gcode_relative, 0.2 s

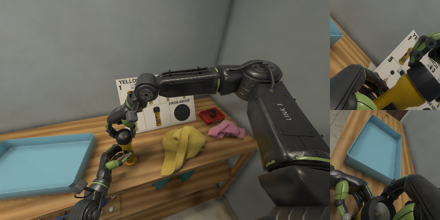R 464 -10 179, 0 0 -100, 46 89 0, 50, tips 15 13 124, 24 79 125, 7 77 125, -10 40 61, -21 40 55. L 460 -5 94, 36 -93 0, -93 -36 0, 34, tips 15 -22 124, 21 -70 125, 5 -71 125, -13 -71 122, -27 -67 109. Base. Head -22 38. Camera 102 -33 553, 73 -29 -62, -37 -93 0

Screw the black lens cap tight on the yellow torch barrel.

T1 G91 G1 X-0.3 Y-0.3 Z-0.5 A0.0 B0.2 C-15.9 S35.6
T1 M100 (ring) 0.0 0.0 -1.7
T1 M100 (little) -0.6 -0.1 -1.5
T2 G91 G1 X0.0 Y0.0 Z0.0 A0.0 B0.0 C0.0 S19.0
